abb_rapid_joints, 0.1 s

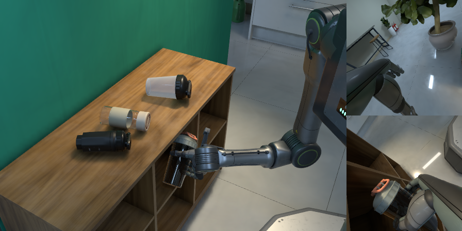R joints -6 0 104 -42 -96 -159, 414 -461 491, 52 -74 -42, -71 -11 -69, 75, tips 18 8 148, 25 101 149, 5 101 149, -15 100 145, -33 99 130. L joints 42 18 102 15 -105 14, 729 266 799, 0 0 -100, -100 0 0, 114, tips 18 13 147, 25 -124 148, 5 -125 149, -15 -125 145, -33 -123 122. Torso joints 541. Camera 703 494 1451, -20 -77 -61, -97 25 0
T_ROB_R: MoveAbsJ [-5.5,-0.2,104.4,-41.8,-96.3,-159.3], vmax, fine, tool0;
T_ROB_R: g_MoveTo 74.9;
T_ROB_R: Set_thumb [17.6,8.3,148.2];
T_ROB_R: Set_index [25.0,101.1,149.0];
T_ROB_R: Set_middle [4.7,100.8,149.1];
T_ROB_R: Set_ring [-15.0,99.5,144.9];
T_ROB_R: Set_little [-33.0,98.9,130.0];
T_ROB_L: MoveAbsJ [42.1,17.8,102.1,14.7,-105.3,14.5], vmax, fine, tool0;
T_ROB_L: g_MoveTo 114.2;
T_ROB_L: Set_thumb [17.9,12.6,147.0];
T_ROB_L: Set_index [25.1,-124.1,148.4];
T_ROB_L: Set_middle [4.8,-124.5,149.1];
T_ROB_L: Set_ring [-14.9,-125.3,144.6];
T_ROB_L: Set_little [-33.4,-123.0,122.4];
Set_torso [541.1];

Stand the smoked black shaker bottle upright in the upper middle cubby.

T_ROB_R: MoveAbsJ [-3.8,-1.1,96.5,-54.2,-92.6,-160.9], vmax, fine, tool0;
T_ROB_R: g_MoveTo 60.3;
T_ROB_R: Set_thumb [17.8,38.4,145.2];
T_ROB_R: Set_index [24.8,83.8,148.0];
T_ROB_R: Set_middle [4.8,93.2,148.0];
T_ROB_R: Set_ring [-14.8,95.6,144.6];
